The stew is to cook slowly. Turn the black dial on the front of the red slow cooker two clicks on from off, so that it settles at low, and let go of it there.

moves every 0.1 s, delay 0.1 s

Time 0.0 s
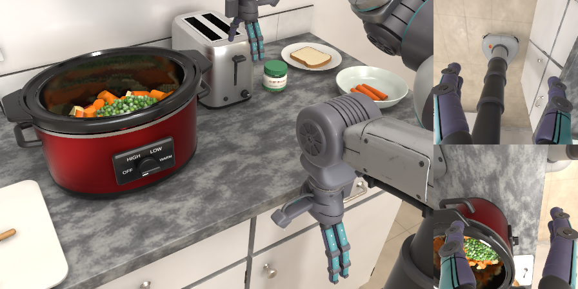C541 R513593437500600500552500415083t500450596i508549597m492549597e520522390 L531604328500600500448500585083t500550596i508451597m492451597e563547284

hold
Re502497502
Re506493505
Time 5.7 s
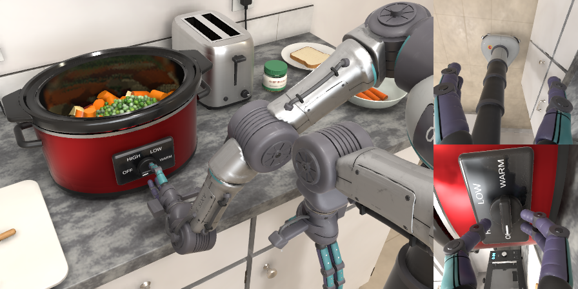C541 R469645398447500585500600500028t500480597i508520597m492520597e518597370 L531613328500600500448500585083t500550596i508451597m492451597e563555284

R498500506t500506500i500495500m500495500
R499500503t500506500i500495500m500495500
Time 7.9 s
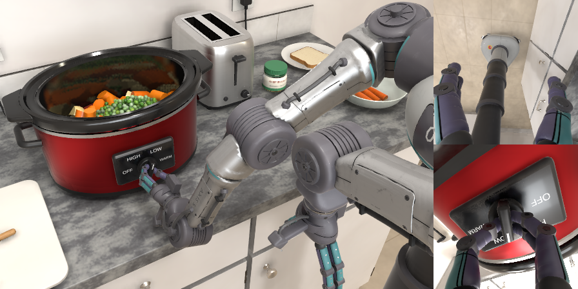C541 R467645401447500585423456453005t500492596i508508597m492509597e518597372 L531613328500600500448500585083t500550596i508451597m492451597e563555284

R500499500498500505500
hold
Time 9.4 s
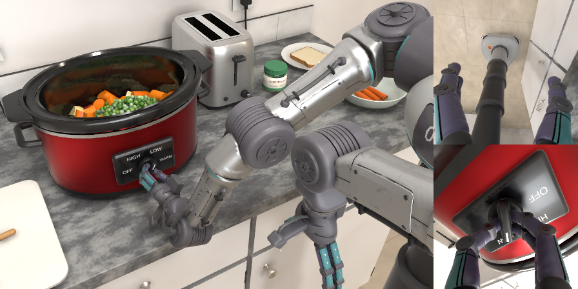C541 R467645400447500585427448455007t500491597i508509597m492509597e518597372 L531613328500600500448500585083t500550596i508451597m492451597e563555284

R509499486t500501499i500501499m500501499
R512500480t500500499i500501500m500501500
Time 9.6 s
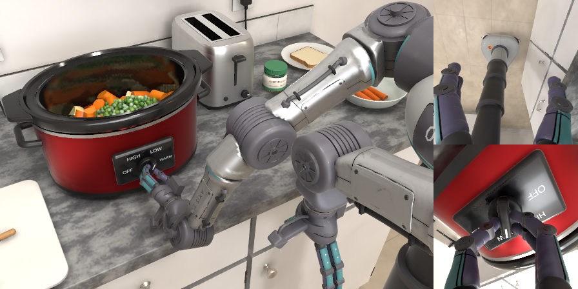C541 R468644399447500585427448455009t500489597i508510597m492510597e518596371 L531613328500600500448500585083t500550596i508451597m492451597e563555284

R516500474t500495499i500505500m500505500
R518500469t500491500i500508500m500509500
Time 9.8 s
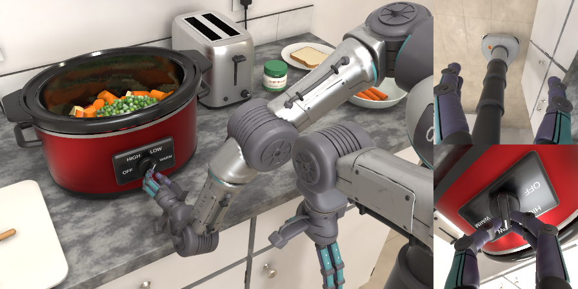C541 R471644395447500585427448455009t500490596i508510597m492510597e518596368 L531613328500600500448500585083t500550596i508451597m492451597e563555284

R517500471t500489500i500511500m500511500
R514500477t500489500i500512500m500512500
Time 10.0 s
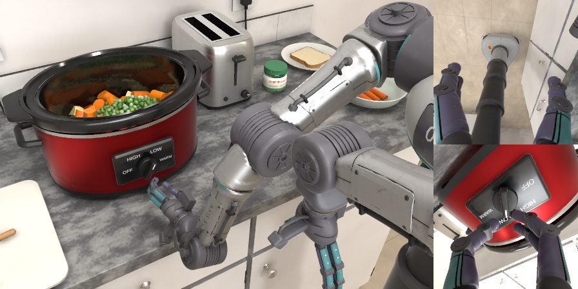C541 R475644389447500585427448455016t500486596i508513597m492514597e520595364 L531613328500600500448500585083t500550596i508451597m492451597e563555284

R508500488t500489500i500512500m500512500
R503500496t500492500
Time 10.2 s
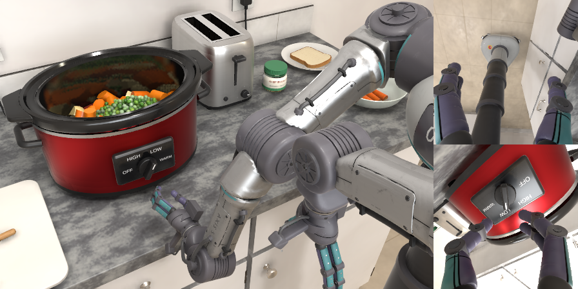C541 R478644383447500585427448455030t500479596i508520597m492521597e522595362 L531613328500600500448500585083t500550596i508451597m492451597e563555284

Rm500504500
hold
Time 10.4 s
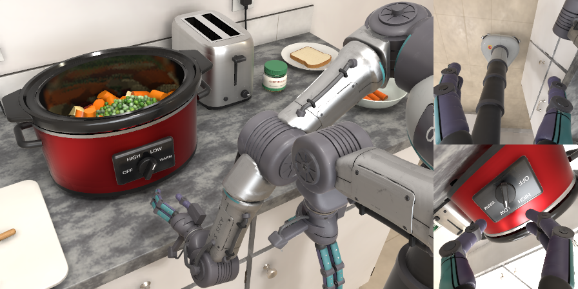C541 R479645382447500585427448455042t500473596i508526597m492527597e522595361 L531613328500600500448500585083t500550596i508451597m492451597e563555284

hold
hold
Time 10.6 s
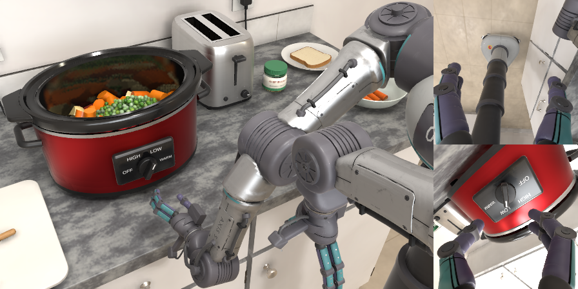C541 R479645382447500585427448455045t500472596i508528597m492528597e522595361 L531613328500600500448500585083t500550596i508451597m492451597e563555284

hold
hold
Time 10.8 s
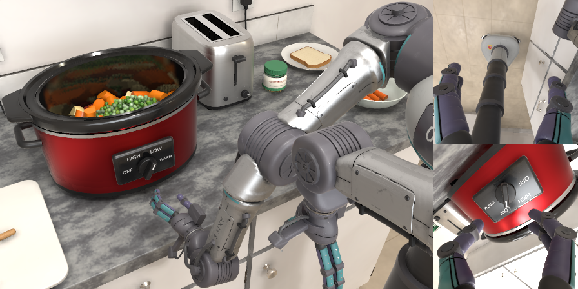C541 R479645382447500585427448455045t500471596i508528597m492528597e522595361 L531613328500600500448500585083t500550596i508451597m492451597e563555284

hold
hold
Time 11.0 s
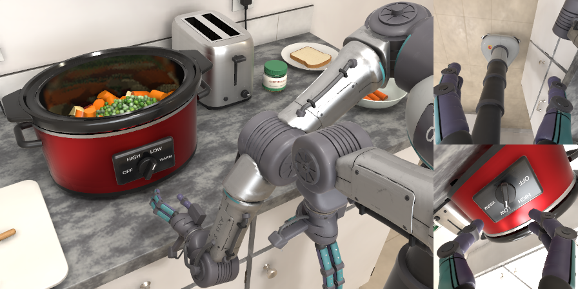C541 R479645382447500585427448455045t500471596i508528597m492528597e522595361 L531613328500600500448500585083t500550596i508451597m492451597e563555284

hold
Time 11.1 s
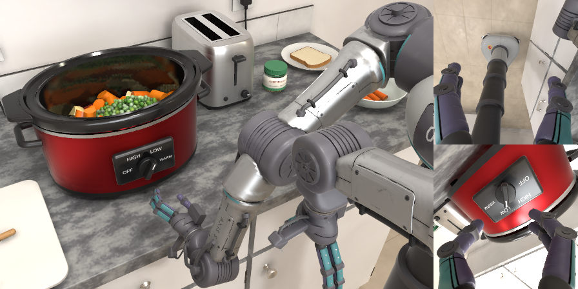C541 R479645382447500585427448455045t500471596i508528597m492528597e522595361 L531613328500600500448500585083t500550596i508451597m492451597e563555284

hold
R500500500
done
